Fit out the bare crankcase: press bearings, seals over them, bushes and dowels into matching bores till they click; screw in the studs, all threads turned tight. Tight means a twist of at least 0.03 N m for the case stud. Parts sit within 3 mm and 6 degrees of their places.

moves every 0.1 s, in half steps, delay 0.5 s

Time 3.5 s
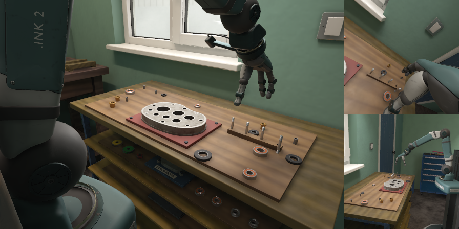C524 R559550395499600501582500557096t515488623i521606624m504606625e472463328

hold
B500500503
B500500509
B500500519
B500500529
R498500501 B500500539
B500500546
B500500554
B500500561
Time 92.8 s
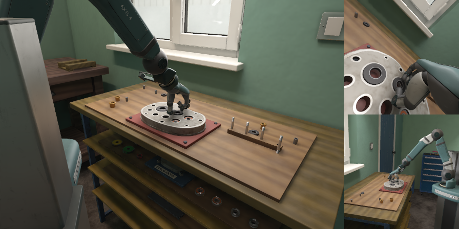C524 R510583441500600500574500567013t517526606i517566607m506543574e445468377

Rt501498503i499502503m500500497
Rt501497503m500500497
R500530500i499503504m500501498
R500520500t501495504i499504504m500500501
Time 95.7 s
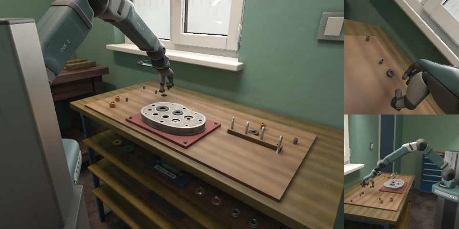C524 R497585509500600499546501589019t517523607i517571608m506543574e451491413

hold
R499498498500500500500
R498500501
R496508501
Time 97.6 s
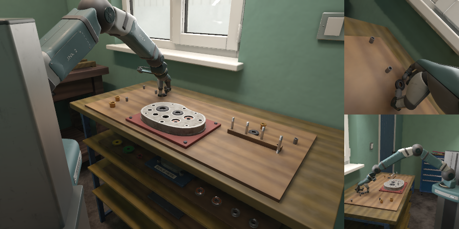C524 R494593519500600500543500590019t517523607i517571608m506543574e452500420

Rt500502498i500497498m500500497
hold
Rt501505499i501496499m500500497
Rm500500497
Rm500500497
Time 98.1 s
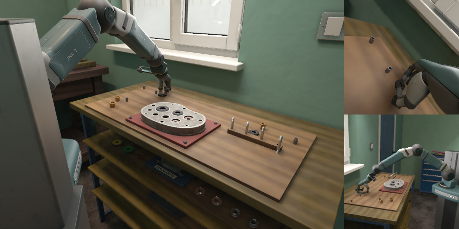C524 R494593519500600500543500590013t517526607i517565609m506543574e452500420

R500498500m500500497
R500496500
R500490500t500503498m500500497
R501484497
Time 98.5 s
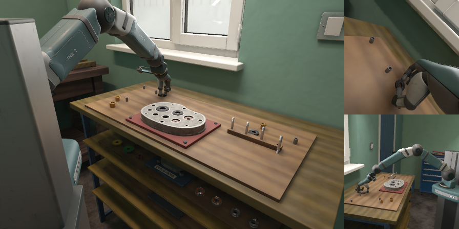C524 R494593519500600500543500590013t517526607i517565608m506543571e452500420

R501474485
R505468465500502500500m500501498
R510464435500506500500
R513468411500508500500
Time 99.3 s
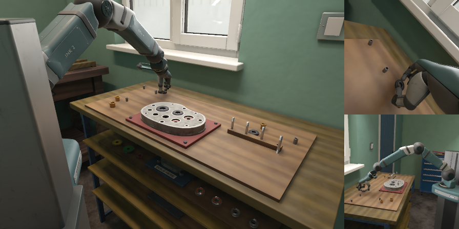C524 R495588515500600500544500590013t518527607i518565609m506544565e451495416

R518488391498514501500
R519490388498516501500
R519492388498516501500
R519492388498518501500
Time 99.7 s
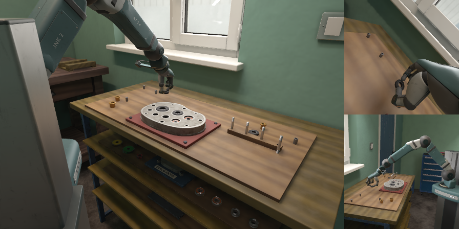C524 R498582494500600501550499586013t518527607i518565609m506544564e449481403

R519494388500518500500
R519496388498520501500
R522500389498520501500
R519502394498520501500
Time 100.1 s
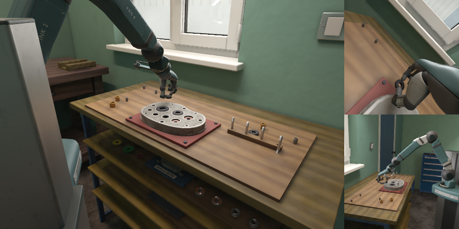C524 R501579470500600501560499580013t518527607i518565609m506544564e446472388

R518504410498518501500
R516506427498516501500
R513508449500510500500
R509508470499506498500
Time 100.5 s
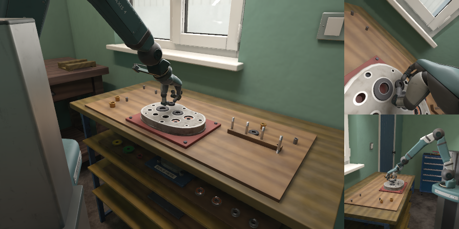C524 R505578447500600501570499571013t518527607i518565609m506544564e441467376

R504506486
R503502495
hold
hold
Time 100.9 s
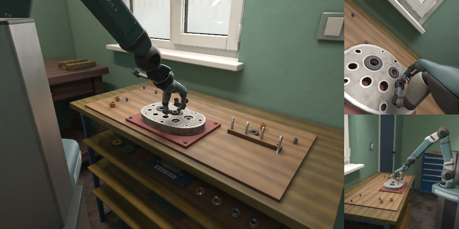C524 R508579428500600500579500561013t518527607i518565609m506544564e438464368

hold
hold
R499504503
R496508506500498500500
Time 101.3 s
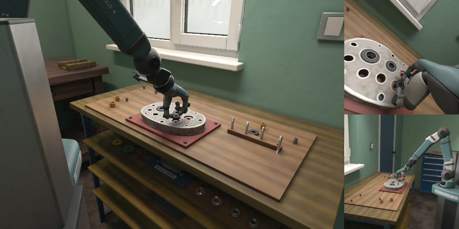C524 R508580424500600500581500559013t518527607i518565609m506544564e437464367

R497510505t499503498i501494497
R499510503
R500512500
R500510500
R500508500
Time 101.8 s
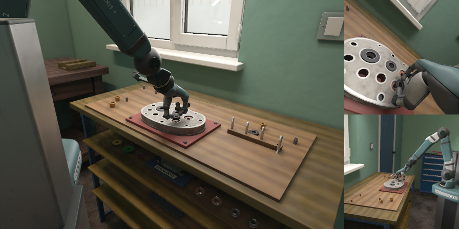C524 R508580424500600500581500559013t518527607i518565609m506544564e438464367

hold
R500502500
hold
Rt500501499i500496498m500500501
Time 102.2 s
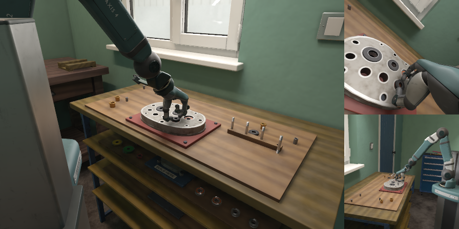C524 R508583425500600500580500560013t517527607i518565609m506544564e439465369

Rm500500502
Ri500497499
Ri501499500m500500499
Rt500499500i501501500
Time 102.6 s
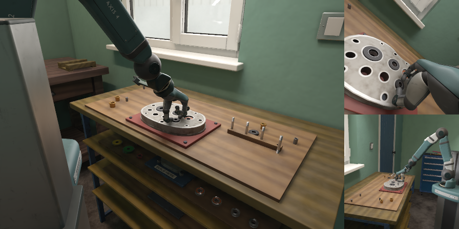C524 R508583425500600500580500560013t517527607i518565608m506544564e440465369

Rt499496500i500503500
Ri499504500
Rt500498500i499504500m500499503
Rm500500506
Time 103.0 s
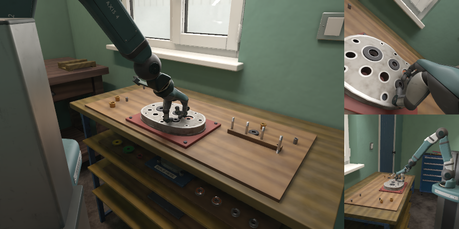C524 R508583425500600500580500560013t517527607i517565608m506544566e440465369

Rm500500506
Rt501501499m500500506
R500498500m500500505
R500496500i500500499
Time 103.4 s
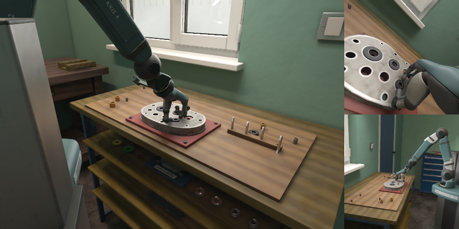C524 R508583425500600500580500560018t516523607i517568608m506544564e440465369

R501488497m500500502
R504482494500502500500
R503488495
R501496497
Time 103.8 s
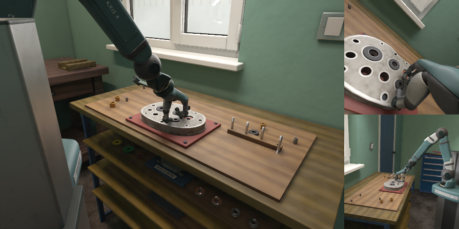C524 R508583425500600500580500560018t517524607i517570608m506544571e440465369

hold
hold
R497506503t500505500i500495500
R496510506500498500500
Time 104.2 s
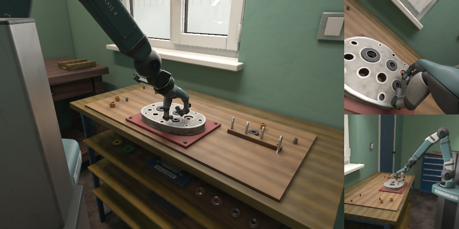C524 R509581424500600500581499559017t517524606i517569607m506544574e438465368

R497510505
R498510501i500496500
R497512499
R497516499t500501500
R497522499i500500501
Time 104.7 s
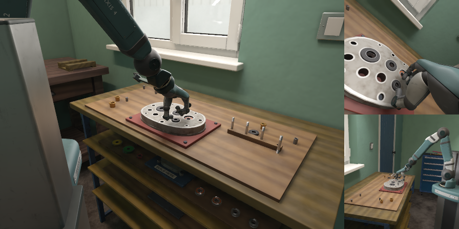C524 R508581424500600500581500559016t517525606i517569607m506544574e438465368

R495528497i500498500m500500499
R494532496t501504499i501495499m500500497
R494536496t501505499i501493499
R495536497m500500497
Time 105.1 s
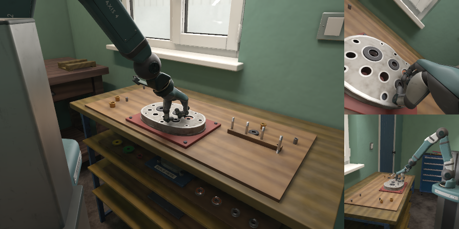C524 R508583425501600500580499560009t517529606i518563607m506544574e440465369

Rm500500497
Rm500500497
hold
R497532497t501501502i500495502m500500498
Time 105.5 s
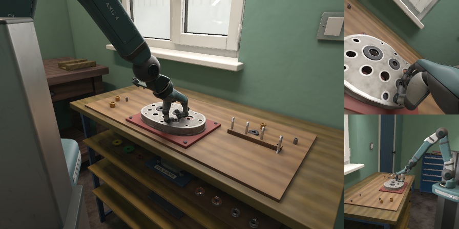C524 R508584424502600501580498559007t517531604i518563605m506544573e441465370

R497520497t500497505i499501505m500499500
R499508498t498485511i498510509m500500502
R500498500t497477512i497522512
R500490500t497476511i497525511m500500502
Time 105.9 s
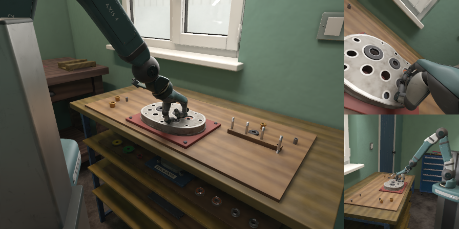C524 R508585424502600502581497559003t517534601i519561603m506544569e441465370

R499488498t498478507i498521506m500500505
R504482499t499487503i498514503
R518478498500502500500t500496501i499505501
R537476498502506499500i500498500
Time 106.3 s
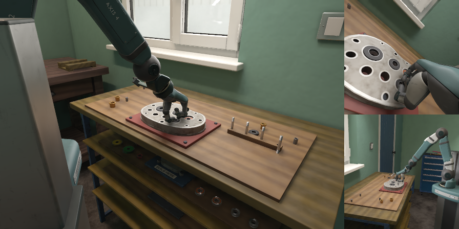C524 R508584425501600501580499559005t516533606i518562607m506543569e440465370

R563476498501510497500t501502499
R583478497503512497500
R595482495503512495500t501501500
R601482494503512495500
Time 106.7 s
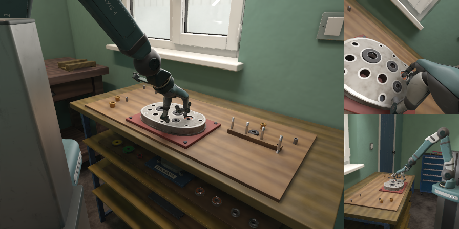C524 R509580425500600500580500559042t513508615i515587616m506543574e438465368

R601484494503512495500
R601486494502510493500
R601486494502510493500
R602488495502510493500
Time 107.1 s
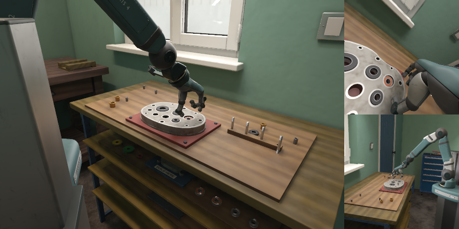C524 R523575425502600502585497553039t514509614i515585616m506543574e442466369

R602492495502510493500
R602494495502508493500
R599502494502508493500
R595510495502508493500
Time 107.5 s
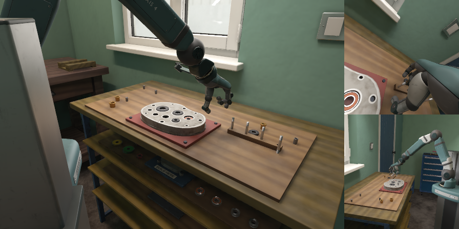C524 R545571424506600503589494546039t515510615i515584616m506543574e453470372

R580530494503506495500
R560546497503504495500
R533554497
R512554498
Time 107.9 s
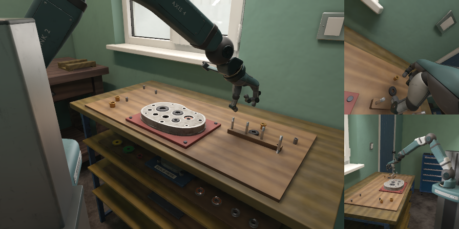C524 R568570424509599504591490540039t515510615i515584616m506543574e465477375

R504540499
R500524500
R498512501500500500500
hold
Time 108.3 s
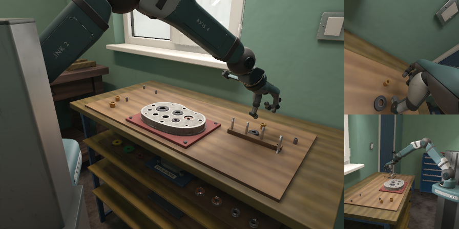C524 R583577423512599505592487536039t515510615i515584616m506543574e478487378

R500500500
hold
hold
hold
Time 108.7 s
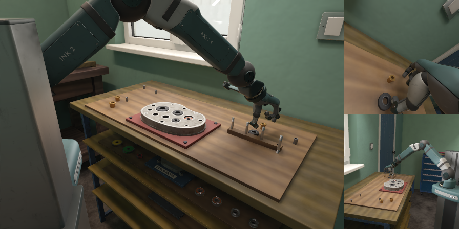C524 R584585423513599505592486536039t515510615i515584616m506543574e481491379

R497508505
R497516509500498500500
R499520509
R499518503
R500514500
R502508499
R506504500
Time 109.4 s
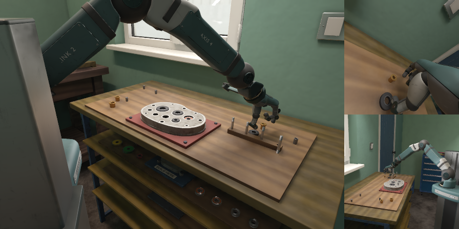C524 R584586424513599505592486536039t515510615i515584616m506543574e482492379

R512502498
R518500498500502500500
R520500497
R522500497
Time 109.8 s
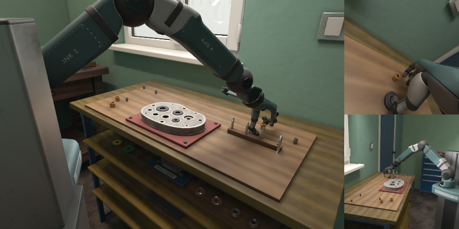C524 R584589424513599505592486537039t515510615i515584616m506543574e483493380

R523500499500502500500
R523500499
R520500497
R518500498501502497500
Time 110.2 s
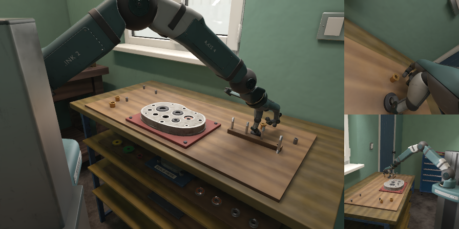C524 R587590424513599505592486536039t515510615i515584616m506543574e485495380

R514500497
R508500499
hold
hold
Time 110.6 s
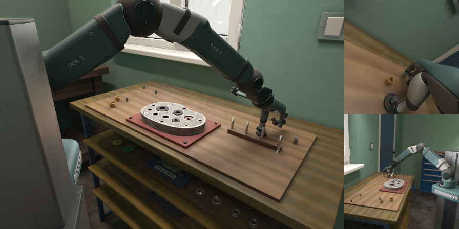C524 R592590424512599505593487535039t515510615i515584616m506543574e487499380

R500494500t501503495i501494492
R500488500t501508495i500494496
R500484500t500504500i500496500m500500499
R499482498t500507499i500495500m500500497
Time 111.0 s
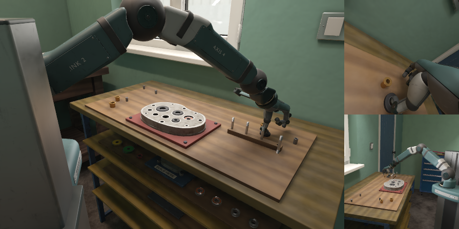C524 R594590423513599505593486534039t515510615i515584616m506543574e489501380

R492488494497500505500t501501495i501497495m499500500
R482496491497500509500t501501494i501499494m500500501
R475500487496500512500i500500497
R470504485496500512500t500502498i500498499
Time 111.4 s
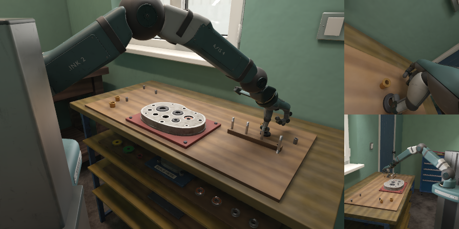C524 R594588424513599505593486534032t516514611i516579611m506543574e488500380

R472506486496500512500i500496499
R478508491497500509500t500502500i500498500
R485508494498500507500t500502500i500498500
R492508496t500505499i500496499m500500497
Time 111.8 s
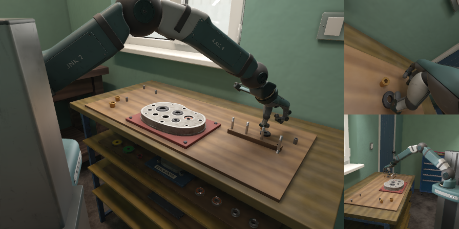C524 R592586422509600503593490534028t516517607i516576608m506543574e487498380

Rt500501500i500501500m499500500
Rm500500501
R500500500m500500502
hold
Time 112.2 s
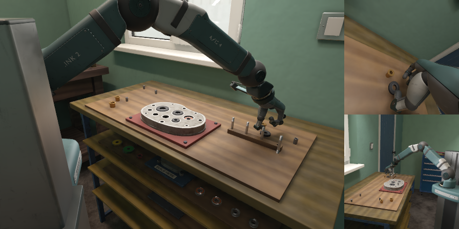C524 R586588419502600500594498534024t516519606i516573607m506543574e485496379

R500502500
R499508503
R498514507
R500518506
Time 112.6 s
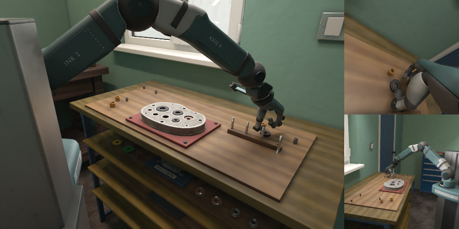C524 R585589419501600500594499534023t516521606i516574607m506543574e485496379

R501516502
R500512500
R499508498
R500504500
hold
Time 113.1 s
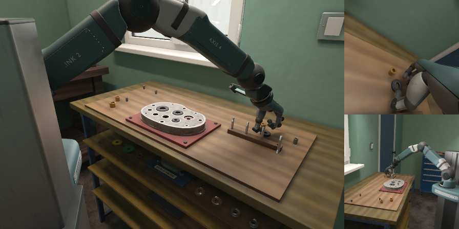C524 R585590420501600500594499534023t516521606i516574607m506543574e486496379

hold
hold
Rt501505500i501495500
hold
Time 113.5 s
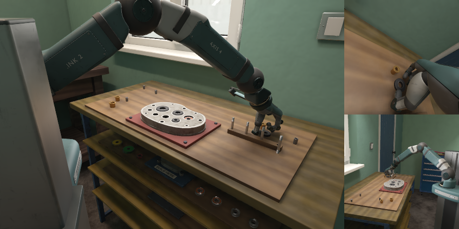C524 R585593420501600500594499534023t516521606i516574607m506543574e487498380

hold
Ri500495500
Rt500497500i499500500
Rt500499499i500498499m500500499
Rt500501499i501498499m500500497
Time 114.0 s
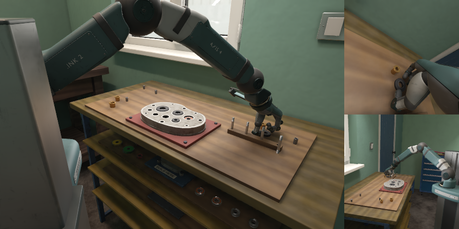C524 R585593420501600500594499534020t517522606i517572607m506543574e487498380

Rt500503499i501496499
Rm500500497
Rm500500497
Rt500503499i500496499m500500497
Rm500500497
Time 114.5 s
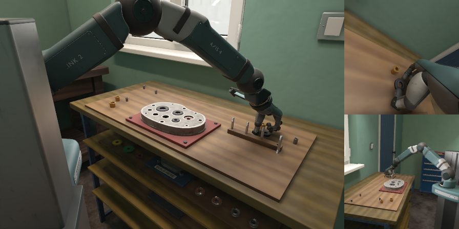C524 R585593420501600500594499534018t517523606i517568607m506543574e487498380

R500500500m500500497
R500496500
R500492500m500500497
R500486500
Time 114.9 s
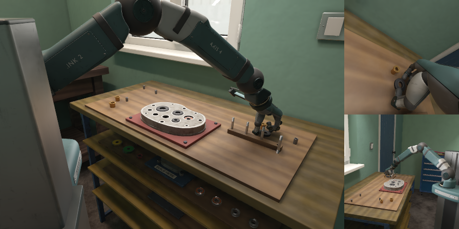C524 R585593420501600500594499534017t517524606i518569607m506544570e487498380

R497476499
R496464499
R484446503498498501500
R468430506
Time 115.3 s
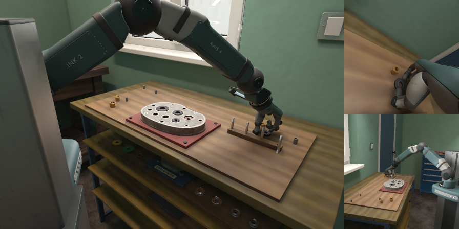C524 R585593420501600500594499534017t517524606i517569608m506544567e487498380

R446430510500496500500
R424442513500494500500
R410460515499492503500
R405476517499490503500
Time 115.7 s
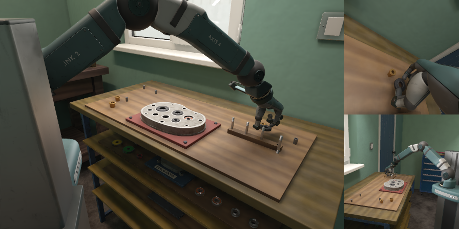C524 R585586420501600500594499535017t517524606i517569608m506544565e485495379

R401490518500490500500
R399500519500490500500
R399508519499488503500
R399516519499488503500
